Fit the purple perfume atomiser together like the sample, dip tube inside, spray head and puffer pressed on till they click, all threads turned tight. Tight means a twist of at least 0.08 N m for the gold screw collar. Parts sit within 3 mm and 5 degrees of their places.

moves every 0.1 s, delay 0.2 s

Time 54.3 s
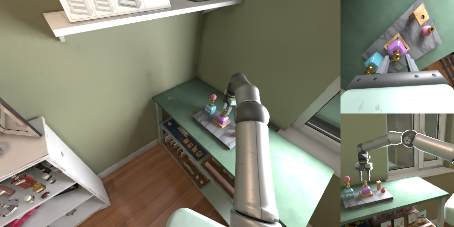C546 R589664409500600500505500400046e565585325

R500499500500499500500
R500491500500495500500
R500483499500490500500
R499478495500485499500
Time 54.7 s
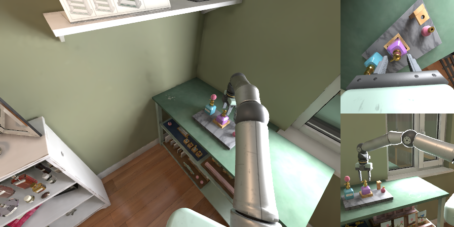C546 R589664410500600500505500400054e565585325

R498479491500481498500
R497487488500472494500
R498498487499464490500
R498505487498461488500
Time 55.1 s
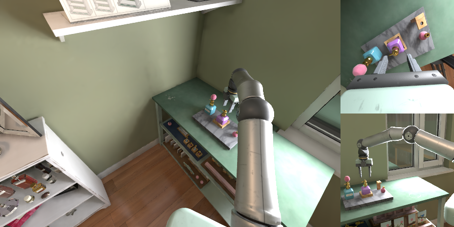C546 R589655407503600500532499405054e563575321

R499507487496461488500
R499508487494461487500
R499508488493461487500
R498508488491462487500
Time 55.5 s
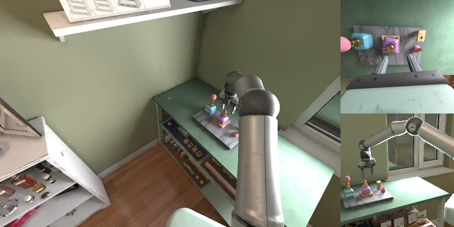C546 R588657402517598503574489433054e559567318

R499508488489463486500
R499509488487463486500
R499508488486464486500
R499508488484465486500
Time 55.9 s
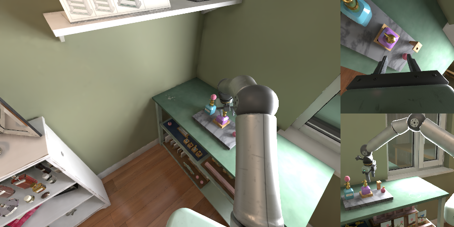C546 R588660396535594505593466487054e554562315

R498508488483466486500
R499508488481466486500
R499507488480467485500
R500509488479469485500
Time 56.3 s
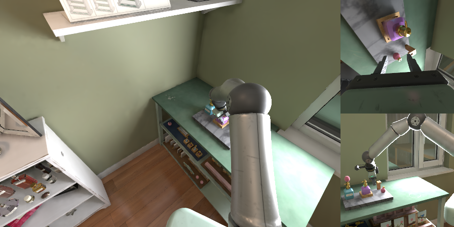C546 R587664391551586507575452545054e548560314

R501509488477470485500
R503510489475471484500
R504510490475472484500
R504511491475474485500
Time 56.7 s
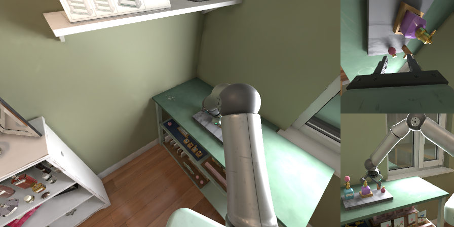C546 R587668385567574510525465590054e541562315

R507512491477478487500
R512518492486487492500
R517523492495496497500
R519523495
